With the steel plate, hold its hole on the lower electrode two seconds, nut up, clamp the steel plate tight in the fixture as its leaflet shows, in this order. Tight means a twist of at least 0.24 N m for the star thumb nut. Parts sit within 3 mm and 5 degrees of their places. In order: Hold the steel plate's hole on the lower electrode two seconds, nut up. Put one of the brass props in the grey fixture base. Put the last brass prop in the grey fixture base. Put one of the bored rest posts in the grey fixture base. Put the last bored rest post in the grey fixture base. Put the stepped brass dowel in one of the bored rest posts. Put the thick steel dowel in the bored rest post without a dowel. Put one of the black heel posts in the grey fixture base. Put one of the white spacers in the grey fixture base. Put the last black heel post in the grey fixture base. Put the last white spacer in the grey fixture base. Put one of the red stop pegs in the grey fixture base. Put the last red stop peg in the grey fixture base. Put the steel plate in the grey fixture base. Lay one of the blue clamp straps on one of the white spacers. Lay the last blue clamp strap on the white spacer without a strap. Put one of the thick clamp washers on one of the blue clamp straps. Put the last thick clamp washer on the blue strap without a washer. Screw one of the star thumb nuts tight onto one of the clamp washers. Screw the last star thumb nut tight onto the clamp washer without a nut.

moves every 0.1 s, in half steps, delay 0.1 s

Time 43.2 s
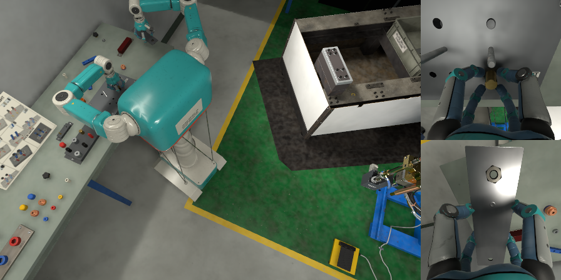C567 R395788550500600500401500489053t500465623i534500622m500531622r469500622e467735553 L354810471500600500463500593031t500522623i522500623m500478623r478500623e327748405

Ri494497499m503498500r501497500 L499462498
Ri494497499m503498500r501497500 L492442484
Ri494497499m503498500r502497500 L482430463
Ri494497499m503498500r502497500 L464436434
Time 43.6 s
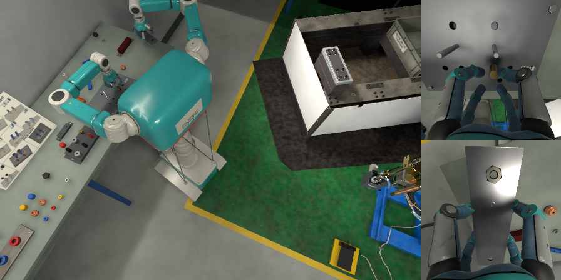C567 R395788550500600500401500489053t500465623i534500622m500532622r469500622e467735553 L351798466500600500463499593031t500522623i522500623m500478623r478500623e324742401

Ri494497499m503498500r502497500 L449452410
Ri494497499m503497500r502497500 L442470398
Ri494497499m503497499r501497500 L442480396498502500500
Ri494497499m503497499r501497500 L441488394
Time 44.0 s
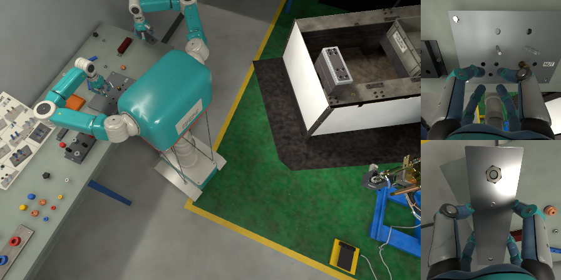C567 R395788550500600500401500489053t500465623i534500622m500532623r469500622e467735553 L339792446500600500463500593031t500522623i522500623m500478623r478500623e317737378

Ri494497499m503498499r502497499 L441492394
Ri494497499m503498500r502497500 L441496394500500500500
Ri494497499m503498500r502497500 L441498394
Ri494497499m503498500r501497500 L441498394
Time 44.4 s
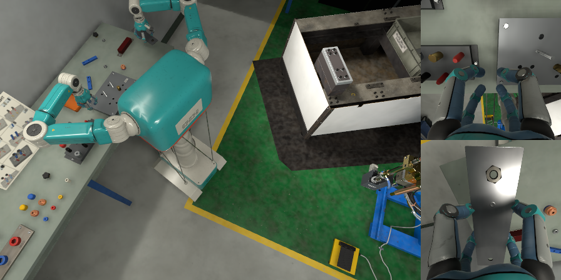C567 R395788550500600500401500489053t500465623i534500622m500532622r469500623e467735553 L324791420500600500464500593031t500522623i522500623m500478623r478500623e318734351

Ri494497499m503498499r502497499 L440500396
Ri494497499m503497499r502497499 L446518405e534480416
Ri494497499m503498499r502497499 L454536417
Ri494497499m503498500r501497500 L470546444
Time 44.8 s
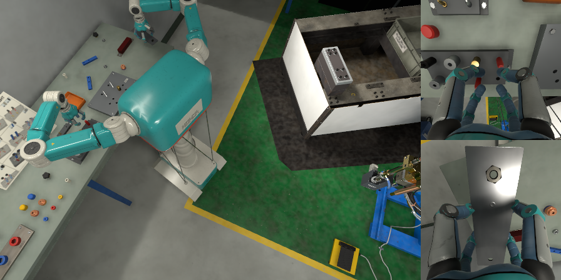C567 R395788550500600500401500489053t500465623i534500622m500532622r469500622e467735553 L313797400500600500464500593031t500522623i522500623m500478623r478500623e325730332

Ri494497499m503498500r501497500 L486548472
Ri494497499m503498500r501497500 L496532491
Ri494497499m503498500r501497500
Ri494497499m503498500r501497500
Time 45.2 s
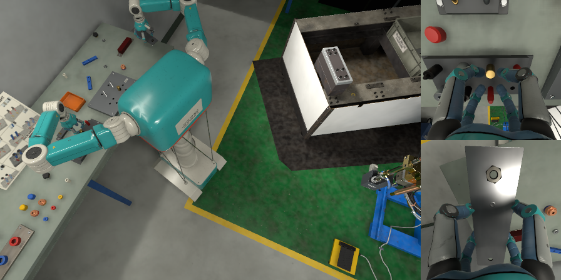C567 R395788550500600500401500489053t500465623i534500622m500532622r469500622e467735553 L311803398500600500464500593031t500522623i522500623m500478623r478500623e326733330

Ri494497499m503498500r501497500
Ri494497499m503497500r502497500 L500498498t500499500i499500500m500501500r501500499
Ri494497499m503497500r502497500 L503508497t500497499i495500499m500504499r506500498
Ri494497499m503497500r502497500 L505522495t500499501i499500501m500501501r501500500
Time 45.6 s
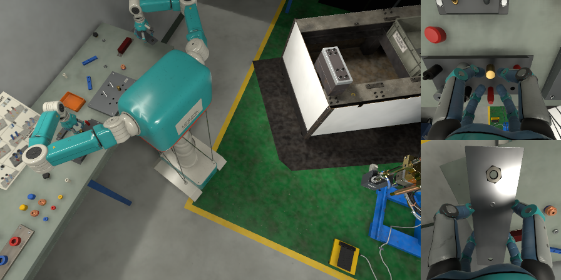C567 R395788550500600500401500489053t500465623i534500622m500532623r469500622e467735553 L312804398500600500464500593029t500521623i521500623m500479622r479500623e326733330

Ri494497499m503498499r502497499 L505528497t500497499i495500498m500505498r506500498
Ri494497499m503498499r502497499 L504524499t500501501i501500501m500499501r498500501
Ri494497499m503498499r502497499 L502516499
Ri494497499m503498500r501497500 L500508498t500498501i499500501m500501501r501500501
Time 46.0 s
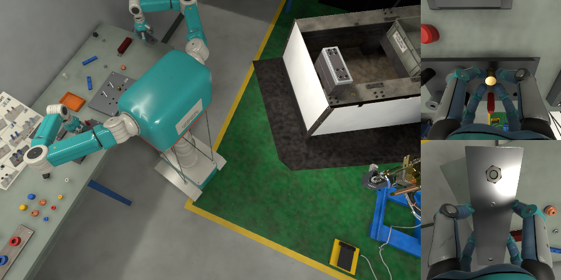C567 R395788550500600500401500489053t500465623i534500622m500532622r469500622e467735553 L312810397500600499464501593027t500521623i519500623m500480623r481500623e325736330

Ri494497499m503498500r501497500 L500502500t500495500i495500500m500504500r504500500
Ri494497499m503498500r501497500 L502500500t500494500m500505500r505500500
Ri494497499m503497499r501497500 Lt500494500i495500500m500505500r505500500
Ri494497499m503497499r501497500 Lt500498500i498500500m500503500r502500500
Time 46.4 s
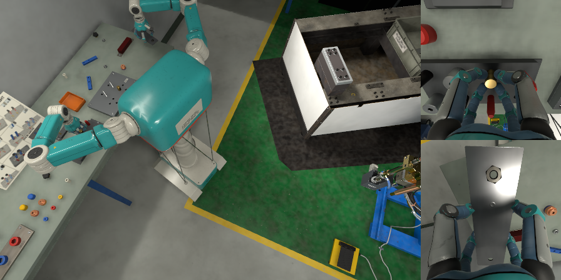C567 R395788550500600500401500489053t500465623i534500622m500532622r469500622e467735553 L312811397500600500464500593018t500515624i516500624m500484623r484500623e325736330

Ri494497499m503497500r501497500 Lt500495497i493500496m500507496r507500496
Ri494497499m503498500r502497500 Lt500491494i485500492m500514492r514500492
Ri494497499m503498500r502497500 L500494498t500488493i483500490m500517490r517500490
Ri494497499m503498500r502497500 L500476498i482500490m500517490r517500490
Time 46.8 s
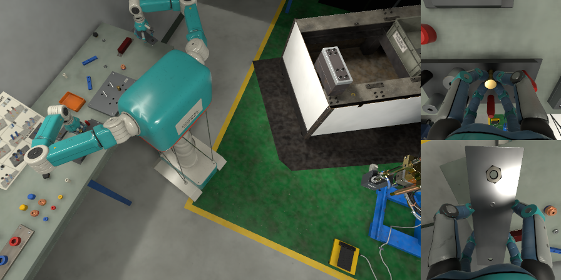C567 R395788550500600500401500489053t500465623i534500622m500532622r469500622e467735553 L312811397500600499464501593015t500513622i514500622m500485622r486500622e325736330

Ri494497499m503498500r502497500 L502452500t500489494
Ri494497499m503498499r502497499 L514428520
Ri494497499m503497499r501497499 L529414544
Ri494497499m503497499r501497499 L548426575
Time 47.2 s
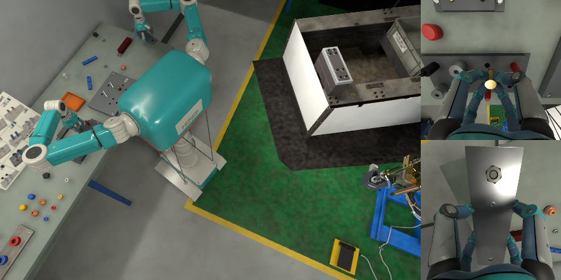C567 R395788550500600500401500489053t500465623i534500622m500532622r469500622e467735553 L316796404500600500464500593015t500513622i514500622m500485622r486500622e325732332

Ri494497499m503498500r501497500 L561450599
Ri494497499m503498500r501497500 L569472611e463508613
Ri494497499m503498500r501497500 L572484613
Ri494497499m503498500r502497500 L572496613
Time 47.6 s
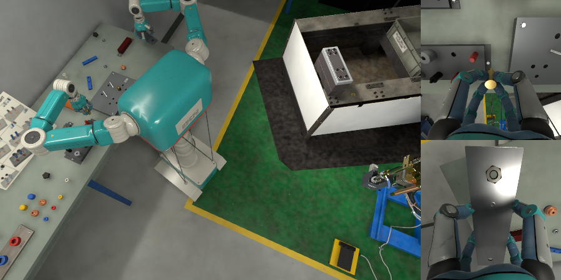C567 R395788550500600500401500489053t500465623i534500622m500532622r469500622e467735553 L331791429500600500464500593015t500513622i514500622m500485622r486500622e318734355

Ri494497499m503498500r502497500 L570506613
Ri494497499m503498500r502497500 L566522606
Ri494497499m503497499r501497500 L560538594
Ri494497499m503497499r501497500 L544548566
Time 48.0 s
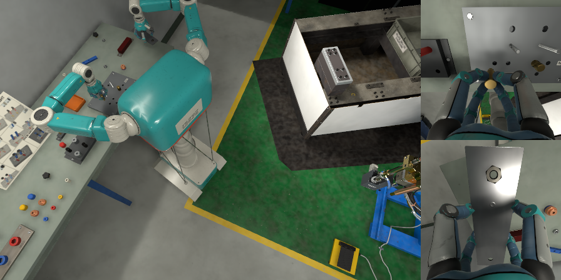C567 R395788550500600500401500489053t500465623i534500622m500532622r469500622e467735553 L345798452500600499464501593015t500513622i514500622m500485622r486500622e318740383

Ri494497499m503497499r501497500 L527550535
Ri494497499m503498500r502497500 L511534513
Ri494497499m503498500r502497500
Ri494497499m503498500r502497500
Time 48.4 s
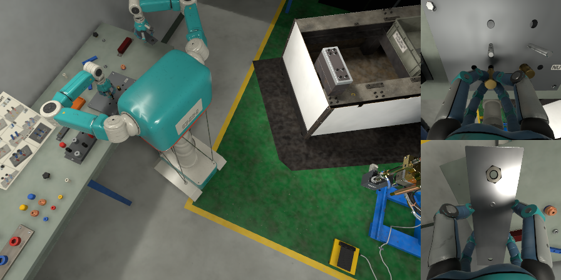C567 R395788550500600500401500489053t500465623i534500622m500532622r469500622e467735553 L347804455500600500464500593015t500513622i514500622m500485622r486500622e320745388

Ri494497499m503498500r502497500
Ri494497499m503498499r502497499
Ri494497499m503498499r502497499 L500500498
Ri494497499m503498499r501497499 L502506499
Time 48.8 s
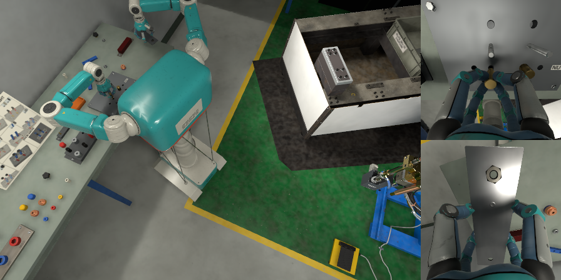C567 R395788550500600500401500489053t500465623i534500622m500532622r469500622e467735553 L347805454500600500464500593015t500513622i514500622m500485622r486500622e320745388

Ri494497499m503498500r501497500 L502508499
Ri494497499m503498500r501497500 L500508498
Ri494497499m503498500r501497500 L500506500
Ri494497499m503498500r502497500 L502506500
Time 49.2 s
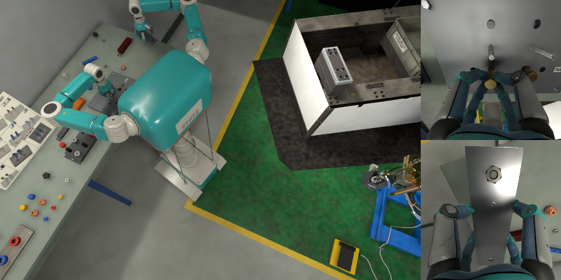C567 R395788550500600500401500489053t500465623i534500622m500532622r469500622e467735553 L347807455500600500464500593015t500513622i514500622m500485622r486500622e320746388

Ri494497499m503498500r502497500 L502508499
Ri494497499m503498500r502497500 L502508499
Ri494497499m503497500r501497500 L502506499
Ri494497499m503497500r501497500 L502506499
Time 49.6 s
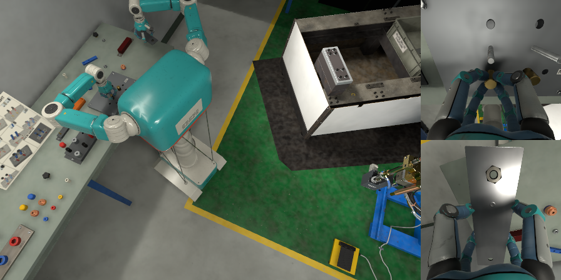C567 R395788550500600500401500489053t500465623i534500622m500532623r469500622e467735553 L347809455500600500464500593015t500513622i514500622m500485622r486500622e320747388

Ri494497499m503497500r502497500 L502508499
Ri494497499m503498499r502497499 L502508499
Ri494497499m503498499r502497499 L502504499
Ri494497499m503498499r502497499 L502496499
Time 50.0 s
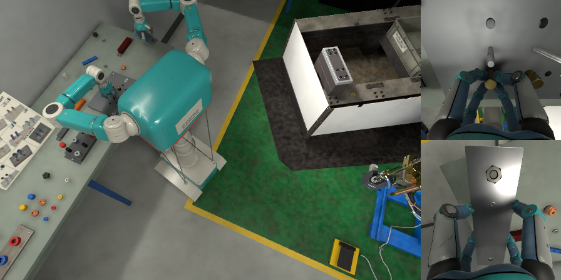C567 R395788550500600500401500489053t500465623i534500622m500532622r469500622e467735553 L347811455500600500464500593014t500513622i514500622m500485622r486500622e320748388

Ri494497499m503498500r501497500
Ri494497499m503498500r501497500
Ri494497499m503498500r501497500
Ri494497499m503497500r501497500
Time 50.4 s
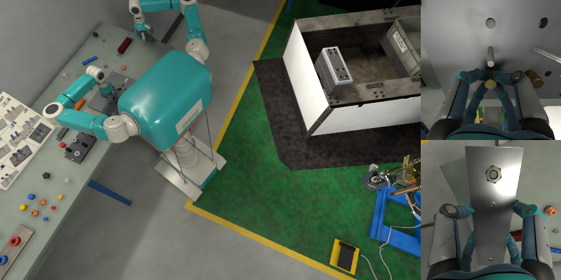C567 R395788550500600500401500489053t500465623i534500622m500532622r469500622e467735553 L347811455500600500464500593014t500513622i514500622m500485622r486500622e320748388

Ri494497499m503497500r501497500
Ri494497499m503497499r501497500 Lt500490495i484500491m500515492r515500492
Ri494497499m503498499r502497500 Lt500496498i492500497m500507497r507500497
Ri494497499m503498499r502497500 L500498500t500501500i501500500m500499500r499500500
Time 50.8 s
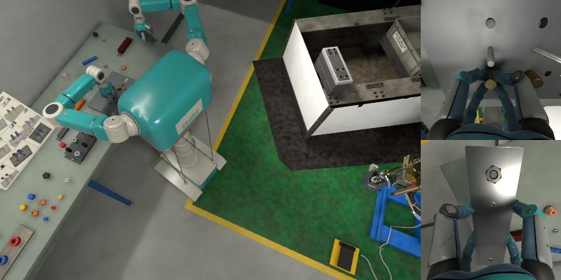C567 R395788550500600500401500489053t500465623i534500622m500532622r469500622e467735553 L347811455500600500464500593016t500514622i514500623m500485622r485500622e320748388

Ri494497499m503498500r502497500 Lt500502500i502500500m500498500r498500500
Ri494497499m503498500r502497500 Lt500503500i503500500m500497500r497500500
Ri494497499m503498500r502497500 L502498499t500504500i504500500m500497500r497500500
Ri494497499m503498500r502497500 Lt500506500i506500500m500495500r495500500
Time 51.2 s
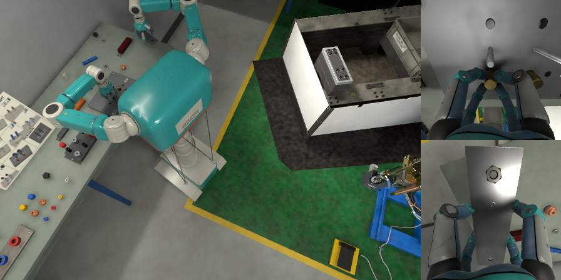C567 R395788550500600500401500489053t500465623i534500622m500532622r469500623e467735553 L347811455500600500464500593023t500518623i518500623m500481622r482500622e320748389

Ri494497499m503498499r502497499
Ri494497499m503497499r502497499 Lr496500501
Ri494497499m503497499r501497499 Lt500502501m500498501
Ri494497499m503498500r501497500 Li501500501
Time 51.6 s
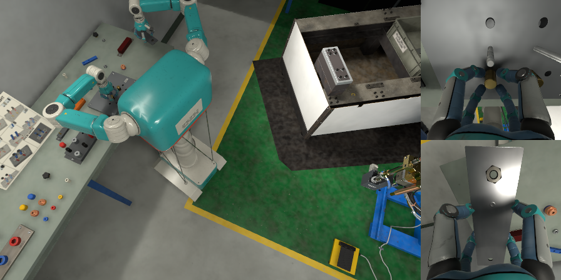C567 R395788550500600500401500489053t500465623i534500622m500532622r469500622e467735553 L347811455500600500464500593031t500522623i522500623m500478623r478500623e320748389

Ri494497499m503498500r501497500
Ri494497499m503498500r501497500 L500496498
Ri494497499m503498500r502497500 L500494498
Ri494497499m503498500r502497500 L502492499
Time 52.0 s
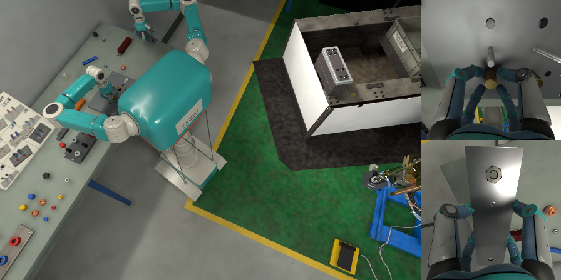C567 R395788550500600500401500489053t500465623i534500622m500532622r469500622e467735553 L347810455500600500464500593032t500523623i522500624m500477623r478500623e320748388

Ri494497499m503498500r502497500 L502482499
Ri494497499m503498500r502497500 L500466498t500501500i501500500m500499500r499500500
Ri494497499m503497500r502497500 L489456479t500505500i505500500m500495500r495500500
Ri494497499m503497499r502497499 L471456448r495500500
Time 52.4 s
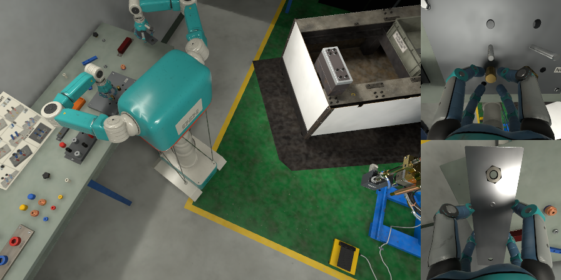C567 R395788550500600500401500489054t500465623i534500622m500532623r469500623e467735553 L346805453500600500464500593035t500524623i523500624m500476623r476500623e319745386

Ri494497499m503497499r502497499 L455468422
Ri494497499m503498499r501497499 L445484401
Ri494497499m503498500r501497500 L441494394
Ri494497499m503498500r501497500 L441498394
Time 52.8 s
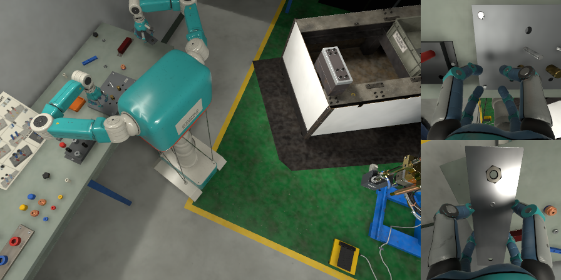C567 R395788550500600500401500489053t500465623i534500622m500532622r469500622e467735553 L332800430500600500464500593042t500528623i527500624m500472623r473500623e317740363

Ri494497499m503498500r501497500 L439498391
Ri494497499m503498500r502497500 L439496391
Ri494497499m503498500r502497500 L439496391
Ri494497499m503498500r502497500 L441498394500500500500
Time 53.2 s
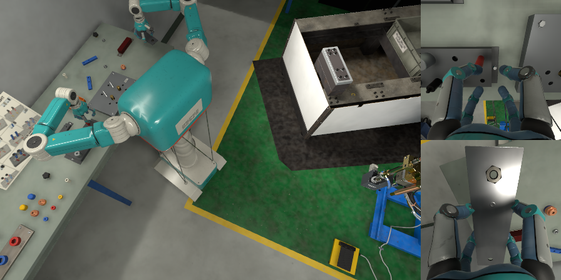C567 R395788550500600500401500489054t500465623i534500622m500532623r469500622e467735553 L319801406500600500464500593042t500528623i527500624m500472623r473500623e322735338

Ri494497499m503497500r501497500 L442500398e544462416
Ri494497499m503497499r501497499 L443502402
Ri494497499m503497499r502497499 L455506420
Ri494497499m503498499r502497500 L467512441
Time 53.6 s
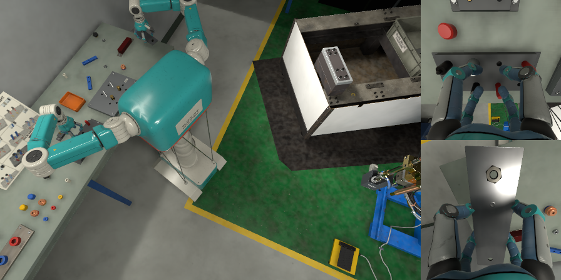C567 R395788550500600500401500489053t500465623i534500622m500532622r469500622e467735553 L308802387500600500464500593042t500528623i527500624m500472623r473500623e331729323

Ri494497499m503498500r501497500 L482512465
Ri494497499m503498500r501497500
Ri494497499m503498500r502497500
Ri494497499m503498500r502497500
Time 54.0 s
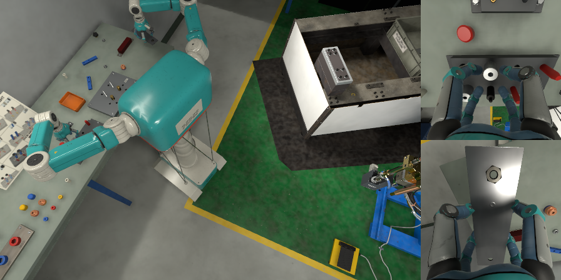C567 R395788550500600500401500489053t500465623i534500622m500532623r469500622e467735553 L306804384500600500464500593042t500528623i527500624m500472623r473500623e332729320

Ri494497499m503498500r502497500
Ri494497499m503497499r501497499
Ri494497499m503497499r501497499 L500500498t500498500i499500500m500502500r501500500e498492501
Ri494497499m503497499r501497500 L502512499
Ri494497499m503498500r501497500 L503524497502498500500t500499500
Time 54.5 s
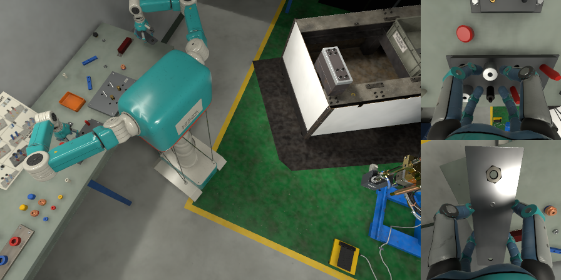C567 R395787550500600500401500489053t500465623i534500622m500531622r469500622e467734553 L306804384500600500464500593040t500527623i527500624m500473623r473500623e332728321

Ri494497499m503498500r502497500 L503526497r501500500
Ri494497499m503498500r502497500 L502520499
Ri494497499m503498500r502497500 L502514499
Ri494497499m503498500r502497500 L500506498t500494500i494500500m500505500r505500500
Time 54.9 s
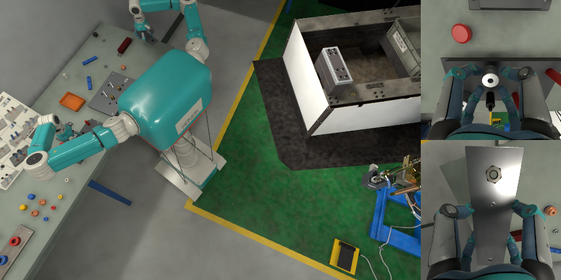C567 R395788550500600500401500489053t500465623i534500622m500532622r469500622e467734553 L306811384500600500463500593039t500526623i526500624m500474623r474500623e331730321

Ri494497499m503498500r502497500 L500500500
Ri494497499m503497499r501497499 L502500500t500494500i494500500m500506500r505500500
Ri494497499m503497499r501497499 Lt500496500i495500500m500505500r505500500
Ri494497499m503497499r501497500 Lt500496498i494500498m500506498r505500498
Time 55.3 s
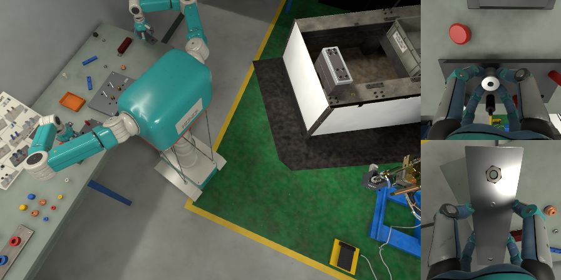C567 R395788550500600500401500489053t500465623i534500622m500531622r469500622e467734553 L306811384500600500463500593027t500519624i520500624m500479624r480500623e331731321

Ri494497499m503498500r501497500 Lt500492497i489500495m500511495r511500496
Ri494497499m503498500r502497500 Lt500490495i485500492m500515492r514500493
Ri494497499m503498500r502497500 L500488498t500492496i489500494m500511494r510500495
Ri494497499m503498500r502497500 L500468498i489500495m500511495
Ri494497499m503498500r502497500 L505444505m500512495r511500495
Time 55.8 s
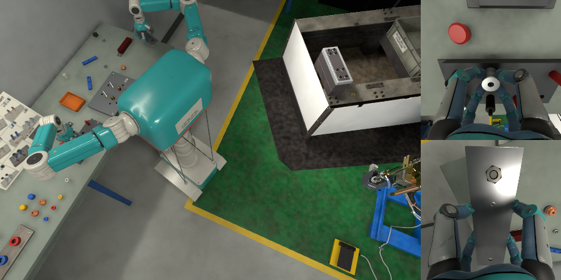C567 R395788550500600500401500489053t500465623i534500622m500532622r469500622e467734553 L306810384500600500463500593024t500518623i519500623m500480622r481500622e332729321

Ri494497499m503498500r502497500 L514424526500498500500t500492496i488500494
Ri494497499m503497499r501497499 L529420552500494500500t500490496i486500494m500514494r513500494
Ri494497499m503497499r501497499 L546444583498492500500t500489495i484500492m500517492r515500493
Ri494497499m503497499r501497500 L558472604498492500500t500488494i482500491m500518491r517500491
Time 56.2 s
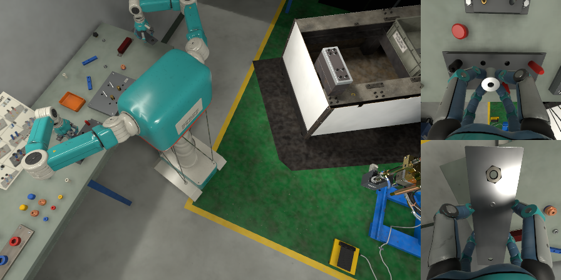C567 R395788550500600500401500489053t500465623i534500622m500532622r469500622e467734553 L311796392500600501460499592024t500518623i519500623m500480623r481500622e329728326

Ri494497499m503498500r501497500 L562488613500492500500m500519491e449526593
Ri494497499m503498500r502497500 L565492616500492500500r517500491e454522608
Ri494497499m503498500r502497500 L566494614500492500500t500488494e462522618
Ri494497499m503498500r502497500 L564496614500492500500m500518491e472522621
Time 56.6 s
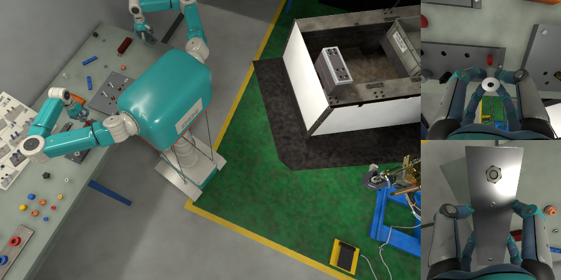C567 R395788550500600500401500489053t500465623i534500622m500532622r469500622e467734553 L324794417500600500455500589023t500518623i518500622m500481623r481500622e319733349

Ri494497499m503498500r502497500 L564494614500492500500
Ri494497499m503497499r502497499 L564494614500490500500
Ri494497499m503497499r501497499 L565494616502490500500
Ri494497499m503497499r501497500 L564496614502492500500
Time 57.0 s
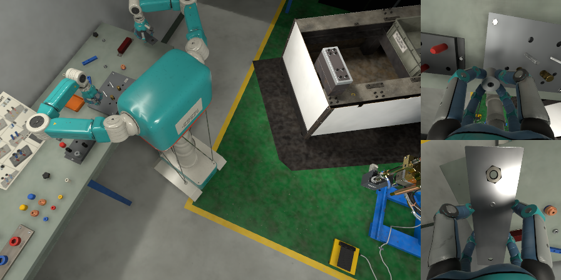C567 R395788550500600500401500489053t500465623i534500622m500532622r469500622e467734553 L338794443500600500449500586023t500518623i518500622m500481623r481500622e318737378

Ri494497499m503498500r501497500 L564496612500492500500
Ri494497499m503498500r501497500 L564500612500492500500
Ri494497499m503498500r502497500 L559514606502494500500
Ri494497499m503498500r502497500 L551530590502494500500
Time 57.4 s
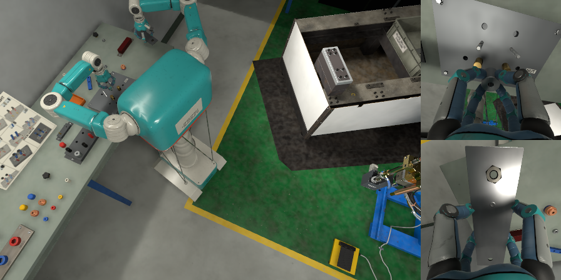C567 R395788550500600500401500489053t500465623i534500622m500532622r469500622e467734553 L353796471500600500443500582023t500518623i518500622m500481623r481500622e327740405

Ri494497499m503498500r502497500 L534544557502494500500
Ri494497499m503498500r502497500 L516544526502496499500
Ri494497499m503497499r501497499 L505524505
Ri494497499m503497499r501497499 L502504499
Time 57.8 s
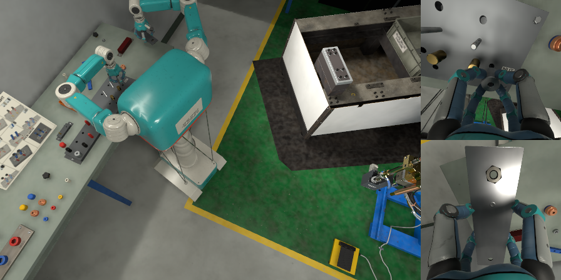C567 R395788550500600500401500489054t500465623i534500622m500532623r469500622e467734553 L358804480501600500441500581023t500518623i518500622m500481623r481500622e332745412

Ri494497499m503497499r501497500
Ri494497499m503498500r501497500
Ri494497499m503498500r502497500 L500496498
Ri494497499m503498500r502497500
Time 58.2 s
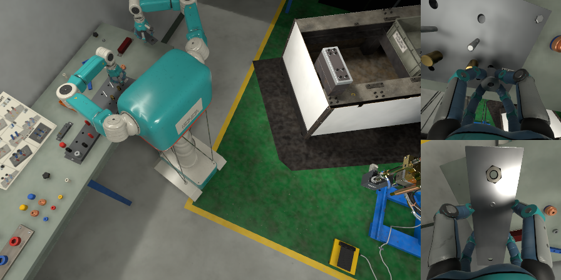C567 R395788550500600500401500489053t500465623i534500622m500532622r469500622e467734553 L358804480501600500441500581023t500518623i518500622m500481623r481500622e332745412

Ri494497499m503498500r502497500 L500500498
Ri494497499m503498500r501497500 L500504500
Ri494497499m503497499r502497499 L500506500
Ri494497499m503497499r502497500 L502506499
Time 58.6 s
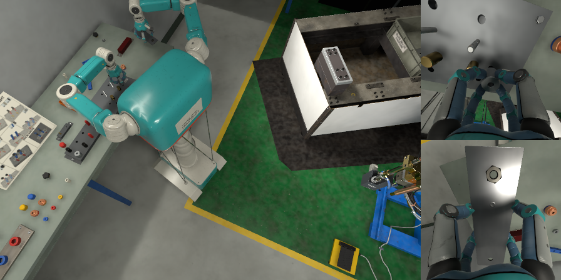C567 R395788550500600500401500489054t500465623i534500622m500532623r469500622e467734553 L357805480501600500441500581023t500518623i518500622m500481623r481500622e332746412

Ri494497499m503497499r501497500 L502506499
Ri494497499m503498500r501497500 L500506498
Ri494497499m503498500r502497500 L500506498
Ri494497499m503498500r502497500 L502506499
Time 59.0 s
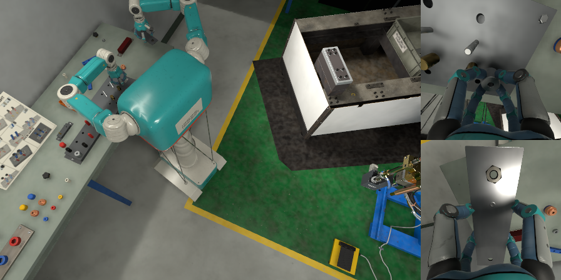C567 R395788550500600500401500489053t500465623i534500622m500532622r469500622e467734553 L357808480501600500441500581023t500518623i518500622m500481623r481500622e332747412

Ri494497499m503498499r502497499 L502508499
Ri494497499m503498499r502497499 L500508500
Ri494497499m503498499r501497499 L500506498
Ri494497499m503498500r501497500 L502506499
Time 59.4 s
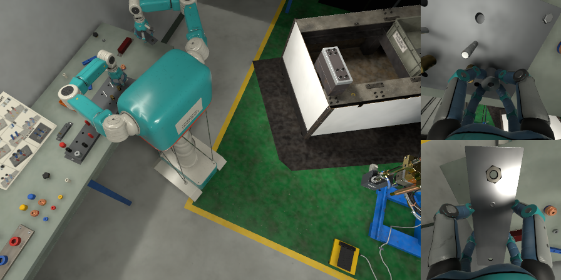C567 R395788550500600500401500489053t500465623i534500622m500532622r469500622e467734553 L357810480501600500441500581023t500518623i518500622m500481623r481500622e332748412

Ri494497499m503498500r501497500 L502504499
Ri494497499m503498500r501497500
Ri494497499m503498500r502497500 L502496499
Ri494497499m503498500r502497500
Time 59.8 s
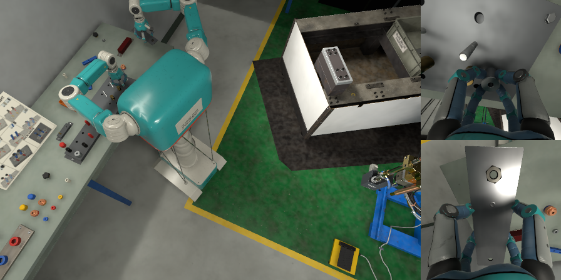C567 R395788550500600500401500489053t500465623i534500622m500532622r469500622e467734553 L357811480501600500441500581023t500518622i518500622m500481623r481500622e332748412

Ri494497499m503498500r501497500
Ri494497499m503497500r501497500
Ri494497499m503497500r501497500
Ri494497499m503497500r501497500
Ri494497499m503498499r502497499 Lt500494497i491500496m500510496r509500497
Ri494497499m503498499r502497499 Lt500501500i499500500m500501500r501500500
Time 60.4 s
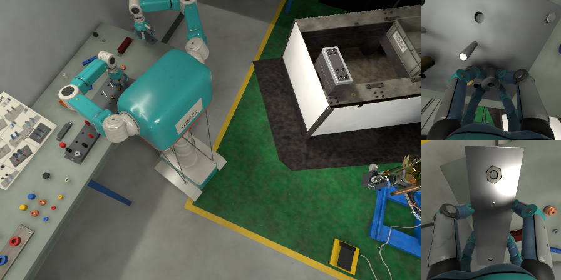C567 R395788550500600500401500489053t500465623i534500622m500532622r469500622e467734553 L358811480501600500441500581026t500519623i520500623m500480623r480500623e332748412

Ri494497499m503498499r502497500 Lt500501500i501500500m500499500r499500500
Ri494497499m503498500r501497500 Lt500502500i502500500m500497500r497500500
Ri494497499m503498500r501497500 Lt500503500i503500500m500496500r496500500
Ri494497499m503498500r501497500 Lt500507500i507500500m500494500r493500500
Ri494497499m503497500r501497500 Lr495500500
Ri494497499m503497500r501497500 L500498498t500505500r496500500
